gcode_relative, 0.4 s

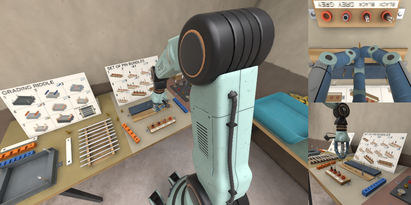R 387 -146 116, 1 0 -100, 65 76 1, 0, tips 0 -6 146, 8 4 146, -6 3 146. Base. Camera 38 160 638, 56 -44 -71, -62 -79 0

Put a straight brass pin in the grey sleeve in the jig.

G91 G1 X-35.6 Y-18.0 Z-0.8 A0.0 B0.0 C0.0 S0.1
